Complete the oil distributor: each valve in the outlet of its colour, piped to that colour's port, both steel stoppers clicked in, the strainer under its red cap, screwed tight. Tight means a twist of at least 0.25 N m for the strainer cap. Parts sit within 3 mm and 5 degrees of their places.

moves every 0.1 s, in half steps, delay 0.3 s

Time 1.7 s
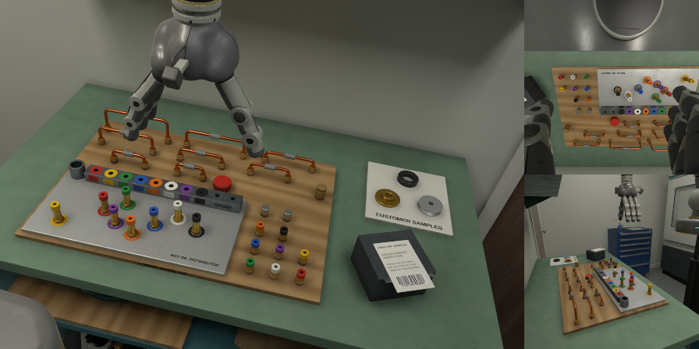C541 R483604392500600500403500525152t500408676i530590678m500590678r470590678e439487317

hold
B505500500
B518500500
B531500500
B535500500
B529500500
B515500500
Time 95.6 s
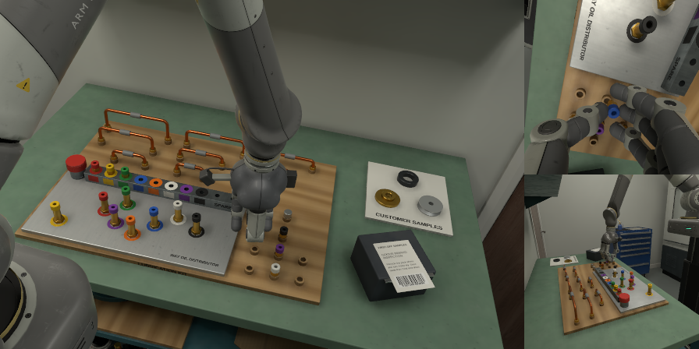C541 R508668406499600507496493600012t500484675i530506677m500519678r470509677e473513369

R414480551500536500500
R412484552500536500500e407498526
R412490552500536500500e405506527
R412498552500536500500
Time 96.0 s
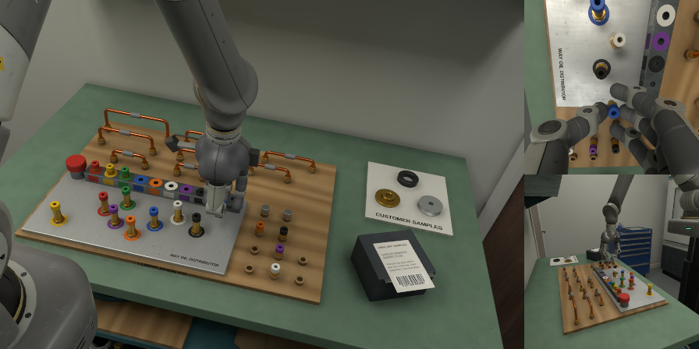C541 R489662417502600507525493597012t500484675i530506678m500519678r470509677e451509375

R412502552500536500500
R412504552500536500500
R414504551500536500500
R421506548500534500500
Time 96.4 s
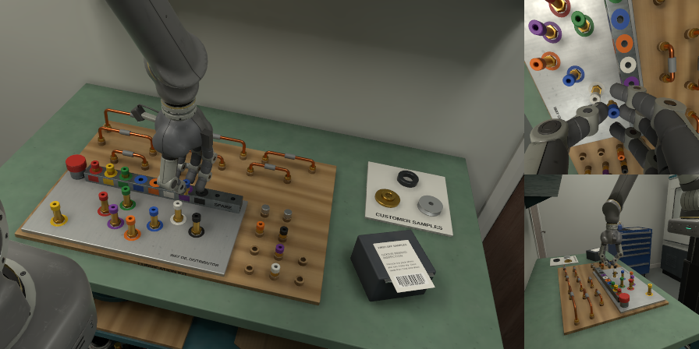C541 R471661428503600506548493588012t500484675i530506677m500519678r470509677e436510379

R433508541500528500500
R448512531500520500500
R468516520501514502500
R484518509
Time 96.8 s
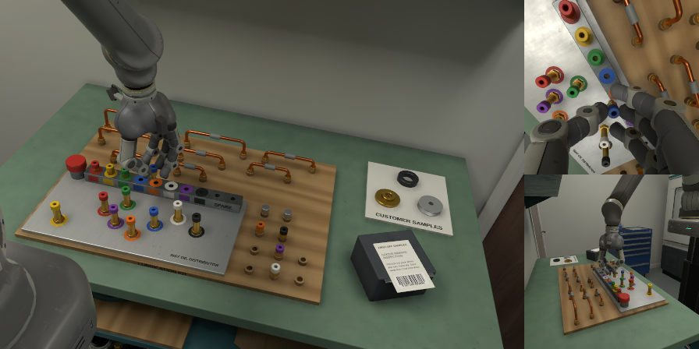C541 R453662439505600505569493572012t500484675i530506677m500519678r470509677e417516383

R495514503502502499500
hold
hold
hold
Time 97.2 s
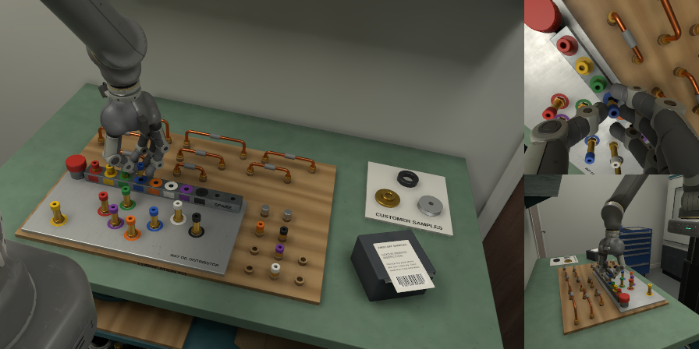C541 R447666442505600504576493565012t500484675i530506677m500519678r470509677e410521385

hold
R497504499504500495500
R496508497506500490500
R496508497505500493500
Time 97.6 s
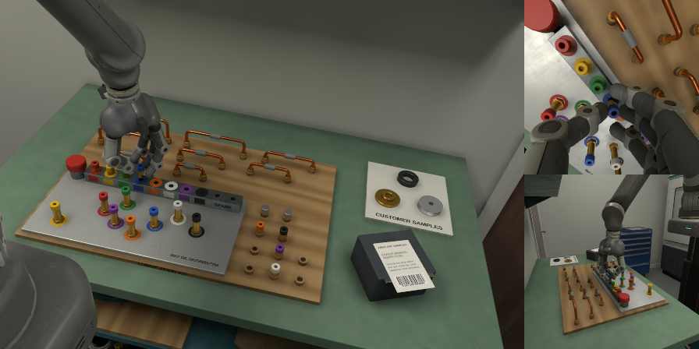C541 R447666442506600505576493565012t500484675i530506677m500519678r470509677e410521385

R499508498
R502506499
R500506500
hold
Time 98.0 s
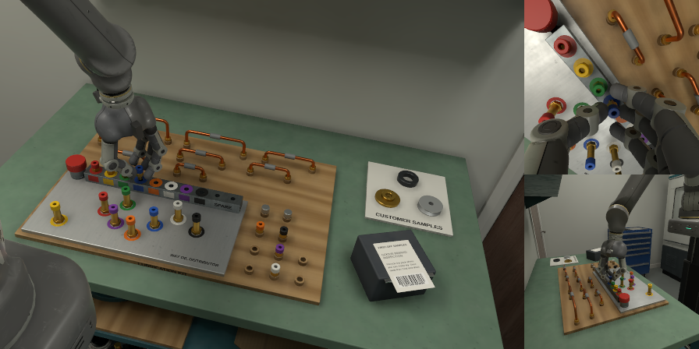C541 R446668442510599508575487565012t500484675i530506678m500520678r470509677e407521385

hold
R502500499
hold
hold
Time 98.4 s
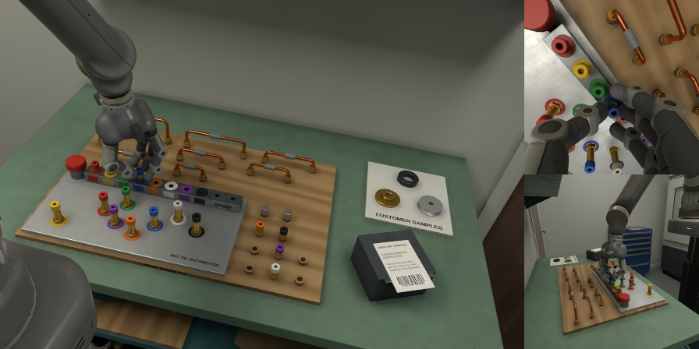C541 R446669442510599508575487565012t500484675i530506678m500520678r470509677e407522385

R500504500t500502500m500495498
R500508500
R500508500
R500506500m500496499
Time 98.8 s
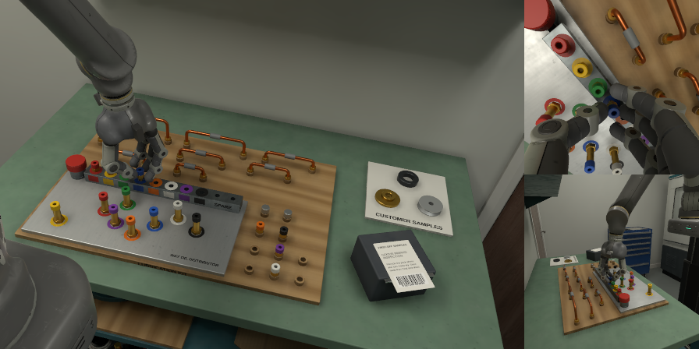C541 R446669442510599508575487565012t500484676i530506678m500519678r470509677e408522386

Rt500501499m500499500
Rt500499500i500501500m500501500r500501500
Rt500498500i500503500m500502500r500503500
Rt500496500i500504500m500504500r500504500
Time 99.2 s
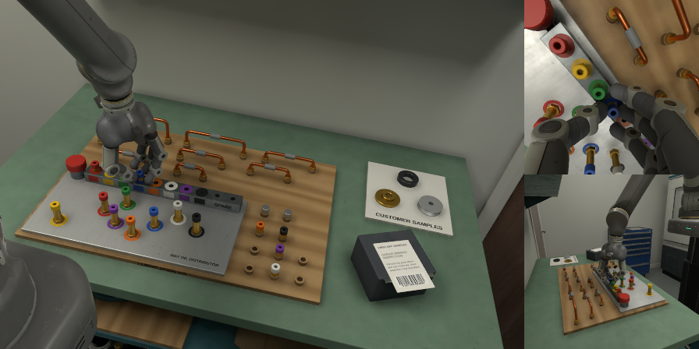C541 R446671442510599508575487565013t500483676i530506678m500519678r470509677e408523386

Rt500495500i500505500m500505500r500505500
Rt500493500i500514501m500507500r500511501
Rm500503500r500510501
Rm500499500r500508501
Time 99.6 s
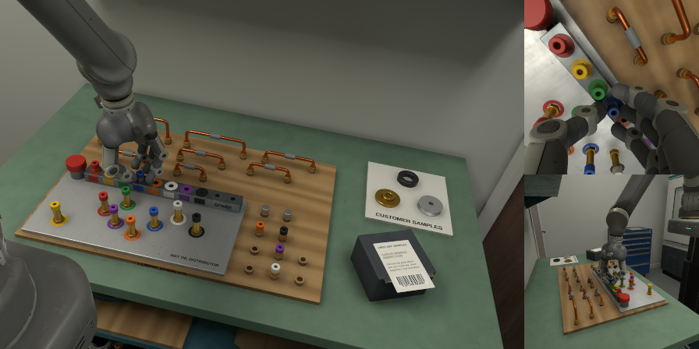C541 R446671442510599508575487565019t500480676i530510677m500523678r470512677e408523386

Ri500505500m500497500r500504500
hold
R500492500
R502482499
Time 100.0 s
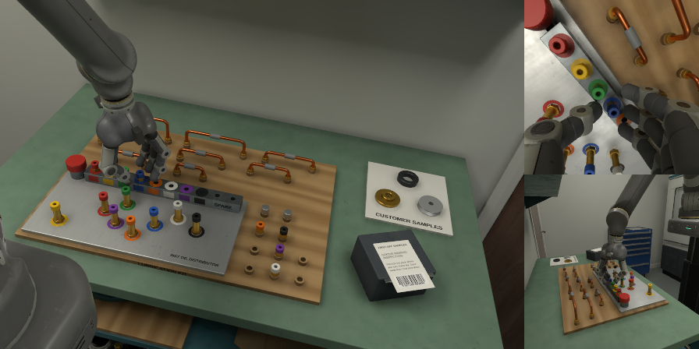C541 R446671442510599508575487565027t500475676i530522678m500525678r470521678e408523386

R505472497499502498500
R511468496
R528472489498508501500
R553482480499514503500
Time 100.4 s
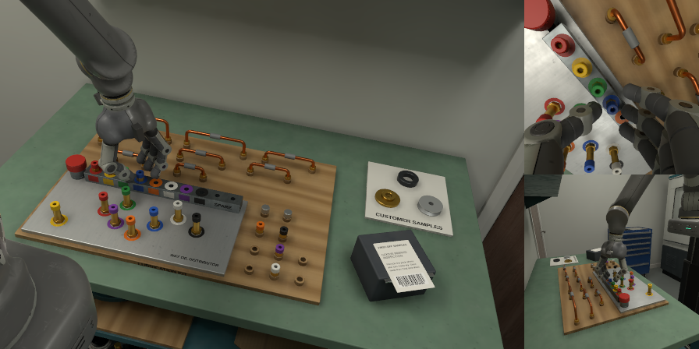C541 R447667442511599508575487564026t500475676i530523678m500523678r470523678e407521384

R576494472499520503500
R591502466499524503500e543502513
R596506463499524503500e547506515
R596508463499524503500e557506517
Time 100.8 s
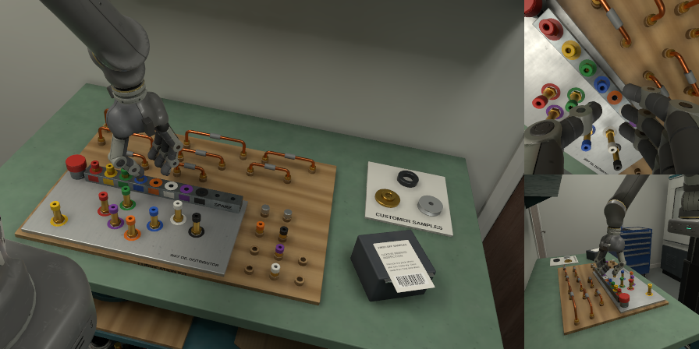C541 R458663438510599506582488556026t500475676i530523678m500523678r470523678e413518383

R597508461498526501500e561506515
R599508460498526501500e561510515
R598510462499526503500e561514515
R598510462499526503500
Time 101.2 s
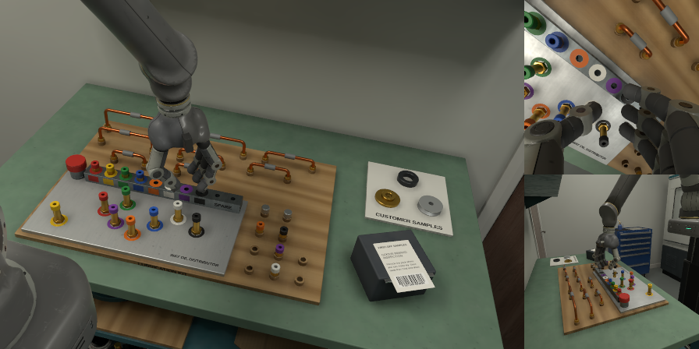C541 R479665429509599504591490540026t500475676i530523678m500523678r470523678e425519387

R594510464499524503500
R586510466501522502500
R570512473500518500500
R552514478500514500500
